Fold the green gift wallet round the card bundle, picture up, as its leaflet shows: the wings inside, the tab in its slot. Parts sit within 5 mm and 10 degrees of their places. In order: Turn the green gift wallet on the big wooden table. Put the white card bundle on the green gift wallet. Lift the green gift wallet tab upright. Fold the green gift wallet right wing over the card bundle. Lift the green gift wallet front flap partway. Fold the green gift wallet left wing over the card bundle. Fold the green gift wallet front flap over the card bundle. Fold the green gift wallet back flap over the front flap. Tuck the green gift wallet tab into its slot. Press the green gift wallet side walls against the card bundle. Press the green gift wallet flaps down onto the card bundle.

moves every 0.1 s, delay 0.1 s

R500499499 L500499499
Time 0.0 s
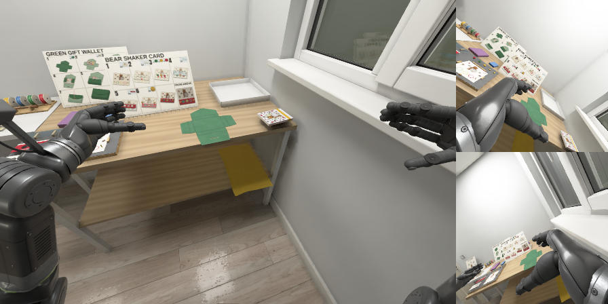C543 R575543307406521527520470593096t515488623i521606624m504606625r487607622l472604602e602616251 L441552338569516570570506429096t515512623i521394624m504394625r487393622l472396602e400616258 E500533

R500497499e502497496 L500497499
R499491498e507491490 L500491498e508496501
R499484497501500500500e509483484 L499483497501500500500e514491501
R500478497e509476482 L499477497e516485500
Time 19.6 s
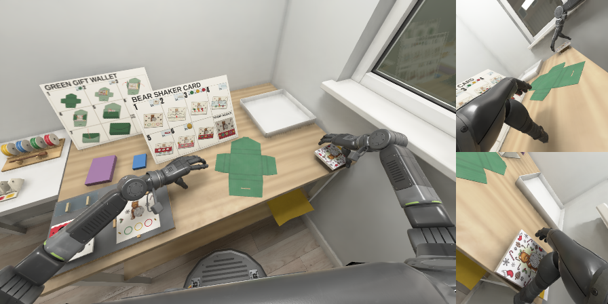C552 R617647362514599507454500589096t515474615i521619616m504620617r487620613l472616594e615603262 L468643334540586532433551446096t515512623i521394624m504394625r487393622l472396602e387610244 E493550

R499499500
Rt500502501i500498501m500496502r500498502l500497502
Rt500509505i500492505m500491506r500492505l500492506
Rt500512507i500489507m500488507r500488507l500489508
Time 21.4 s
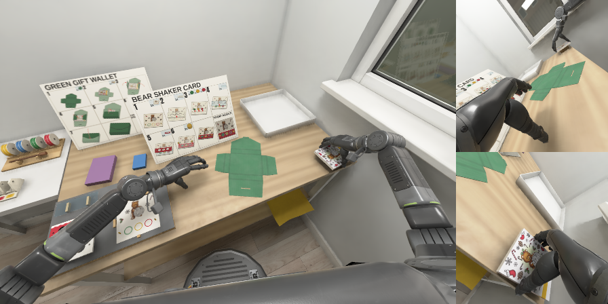C552 R617647362514599507455500589096t515487623i521608623m504607625r488607621l473599605e615603262 L468643334540586532433551446096t515512623i521394624m504394625r487393622l472396602e387610244 E493550

R469483499501504500500
R454493497500507500500
R446497498500508500500
R444499498500508500500
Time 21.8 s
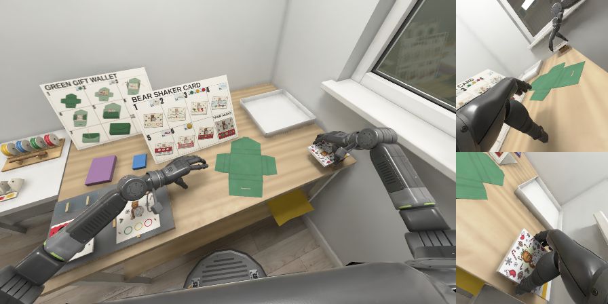C552 R604642361515599506462500592096t515487623i521608623m504607625r488607621l473599605e614604261 L468643334540586532433551447096t515512623i521394624m504394625r487393622l472396602e387610244 E493550

R444499498500508500500
R445499498500508500500
R445499497500509500500e469521511
R445499498500509500500
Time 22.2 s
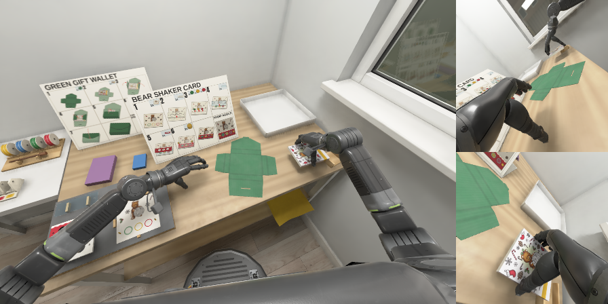C552 R582642361516599505472500596096t515487623i521608623m504607625r488607621l473599605e606612263 L468643334540586532433551446096t515512623i521394624m504394625r487393622l472396602e387610244 E493550

R444500497500508500500
R445499498500508500500
R445499497500508500500
R445499498500508500500
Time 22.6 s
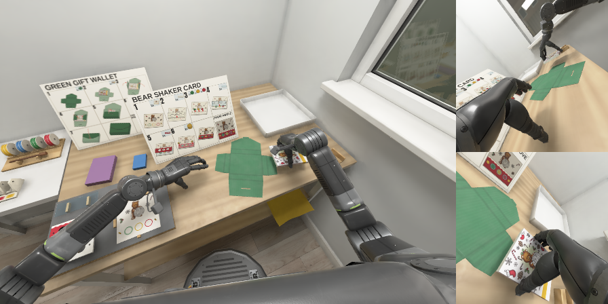C552 R560642360516599503485500599096t515487623i521608623m504607625r488607621l473599605e592620268 L468643334540586532433551446096t515512623i521394624m504394625r487393622l472396602e387610244 E493550

R445500498500508500500
R446500498500508500500
R445500497500508500500
R446500497500508500500e462500516
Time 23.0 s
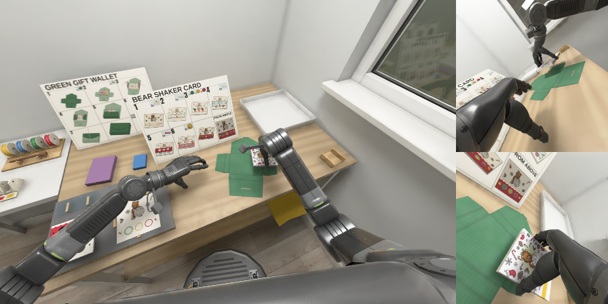C552 R537643359516599501496500600096t515487623i521608623m504607625r488607621l473599605e575624274 L468643334540586532433551446096t515512623i521394624m504394625r487393622l472396602e388610244 E493550

R448503497499508500500e473493522
R461509499500506500500t500518504r499497501e489490521
R480517500500503500500e502492513
R495518500e507496505
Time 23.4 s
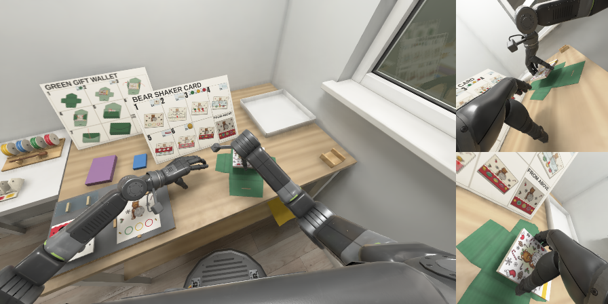C552 R519645359517599499506500600096t515487623i521608623m504607625r487607621l473599605e564622282 L469643334541586532433551446096t515512623i521394624m504394625r487393622l472396602e388610244 E493550

R501510500e506499501
R501502499e502500500 L501499499
hold
hold
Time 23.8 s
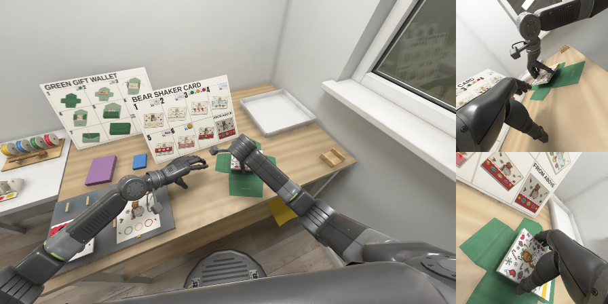C552 R518649359517599499507500600096t515487623i521608623m504607625r487607621l473600605e565621283 L468643334540586532433551446096t515512623i521394624m504394625r487393622l472396602e388610244 E493550

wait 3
R502499500
hold
R502499499
R501499499500501500500
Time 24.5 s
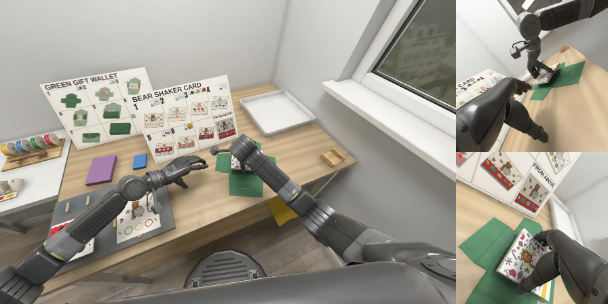C552 R518649359517599499506500600096t515487623i521608623m504607625r487607621l473600605e566621283 L468643334540586532433551446096t515512623i521394624m504394625r487393622l472396602e388610244 E493550

hold
hold
R500507499
R498515499
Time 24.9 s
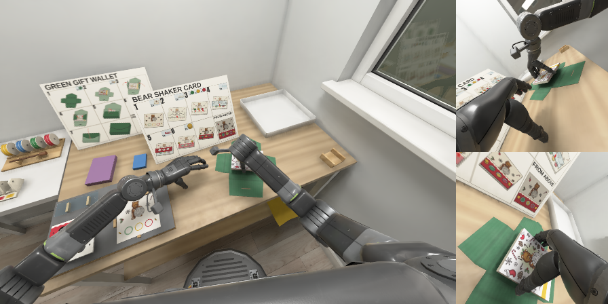C552 R519649359517599498507500600096t515487623i521608623m504607625r487607621l473600605e566621283 L468643334540586532433551446096t515512623i521394624m504394625r487393622l472396602e388610244 E493550

R498517499t498517504r501497501
R499511499
R500505499
R501502499
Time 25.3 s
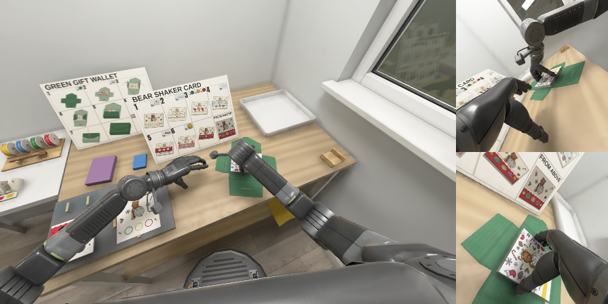C552 R518655359517599499507500600096t515486623i521608623m504607625r487607622l473600604e565623281 L468643334540586532433551446096t515512623i521394624m504394625r487393622l472396602e388610244 E493550

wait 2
R501499500500500500500
hold
Rt500518504m501494501
hold
Rt500510503i500495502m500497501r500498500l500501500
R500500500t500501500i500499500m500499500r500499500
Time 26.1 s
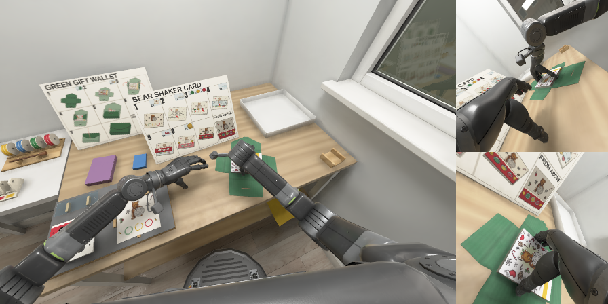C552 R518655359517599499508499600096t515487623i521608623m504607625r488607622l472601604e565623281 L468643334540586532433551446096t515512623i521394624m504394625r487393622l472396602e388610244 E493550

Rt500499500i500501500m500501500r500501500
Rt499499500i500502499m500502499r500502499l500501499
Rt499498499i500502498m500503498r500503499l500502499
Ri500502498m500503498r500503498
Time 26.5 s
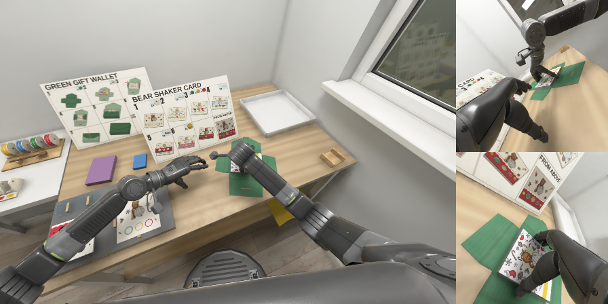C552 R518655359517599499507499600096t514484622i521610622m504608624r488608621l472601604e565623281 L468643334540586532433551446096t515512623i521394624m504394625r487393622l472396602e388610244 E493550

Rt500493495i500506496m500506496r500507496l500507496
Rt501495496i500504498m500505497l500509494
Rt501497498m500504498
Rt498500500l500505496
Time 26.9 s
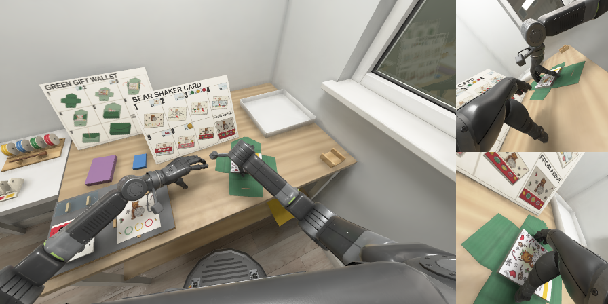C552 R518655359517599499507499600096t514478618i521614619m504614620r487615617l472610599e565623281 L468643334540586532433551446096t515512623i521394624m504394625r487393622l472396602e388610244 E493550

Rt499501500
Rt498501500
R501496500t502500500
R503489500
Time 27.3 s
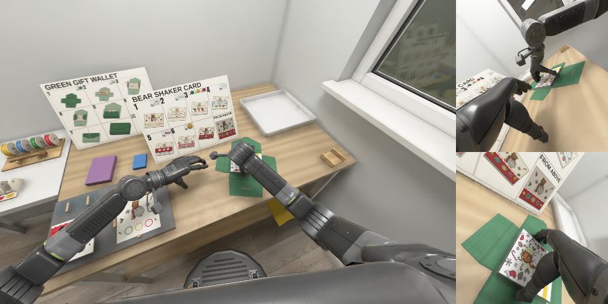C552 R518655359517599499507499600096t513479618i521614619m504615620r487616617l473611597e565623281 L468643334540586532433551446096t515512623i521394624m504394625r487393622l472396602e388610244 E493550

R504482504499500502500t502496498i500505496m500505496r500505496l499504496
R505480513499497505500t502490494i500511492m500511492r500511492l498509492
R505481522500494507500t499486489i500515489m500514489r500514489l497513488
R506483528500493509500t499490491i500511491r500510491
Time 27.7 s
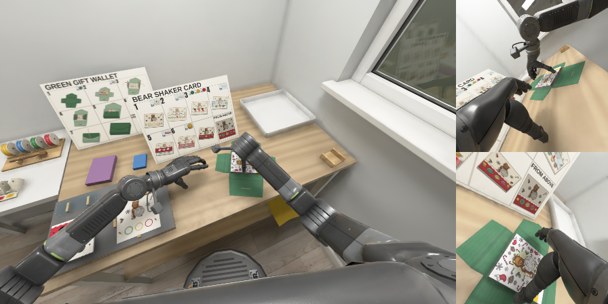C552 R519649362513599499505501600096t516472615i521622614m504622615r487623611l472616593e566621284 L468643334541586532433551446096t515512623i521394624m504394625r487393622l472396602e388610244 E493550

R505485528500493509500t500495495l498506493
R504488522500494508500t500498497r500502498
R502492514501496505500
R501495507501498503500l500502498
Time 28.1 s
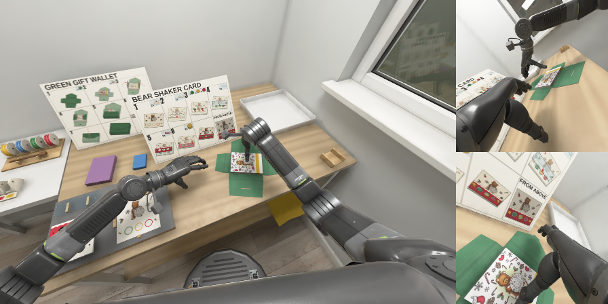C552 R520644372501600499495501600096t515464607i521630607m504630608r487631604l470624585e568617288 L468643333540586531433551446096t515512623i521394624m504394625r487393622l472396602e388610244 E493550

hold
hold
hold
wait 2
Rt500501502i499498503m500496502r500499501
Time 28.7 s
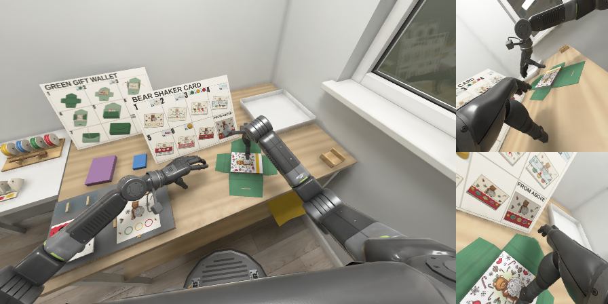C552 R520643373500600500494500600096t515464606i521630607m504630608r487631604l469625583e569617289 L468643334540586531433551446096t515512623i521394624m504394625r487393622l472396602e388610244 E493550

R501499499t501507507i497491508m500469507r500483508l500496505
Rt500514512i495483513m501433495r500443508l502471520
Rt501519513i495479513m502426473r502417478l507431513
Rt500517510i497484509m502448460r502432459l509421479
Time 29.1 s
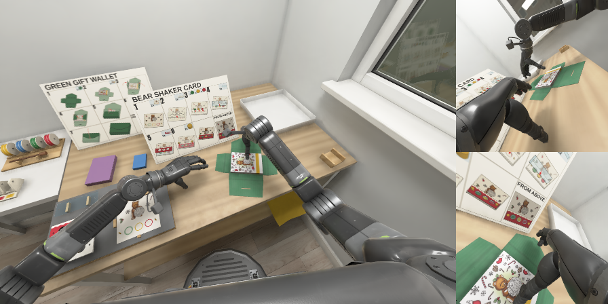C552 R520643373500600500494500600096t515473615i517618617m504579612r487592615l471607599e569617289 L468643334540586532433551446096t515512623i521394624m504394625r487393622l472396602e388610244 E493550

Rt501511506r503467456l506447458
Rm501492489l503482465
Rt500502501m500498496l501498488
Rl501500498
